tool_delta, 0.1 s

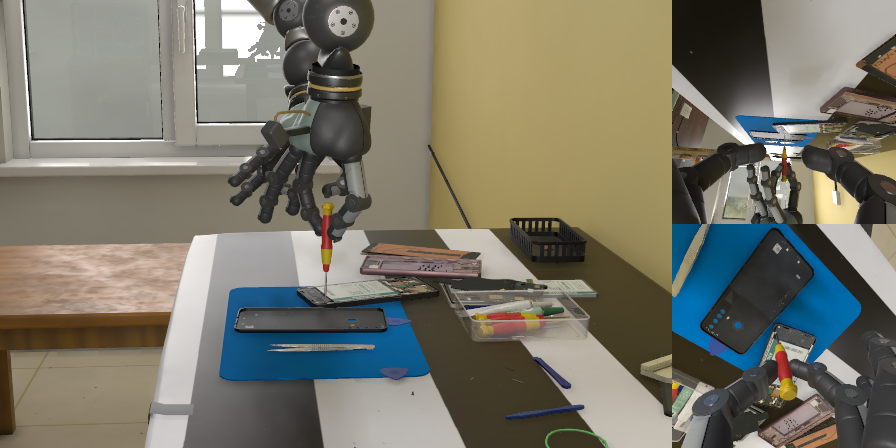R -9 251 1099, -5 99 10, -74 -10 67, 5, tips 0 -13 144, 23 78 145, 0 11 146, -23 78 145. L -33 263 1324, 4 71 -71, 100 0 5, 29, tips 0 24 129, 23 -102 129, 0 -23 131, -23 -103 129. Base. Camera 1051, 0 22 97, 100 0 0

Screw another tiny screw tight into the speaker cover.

R502499502501494558495t500518492i500500500m500470483r500500500 L500500500500500500500t500500500i500501501m500500500r500500500 B500500500
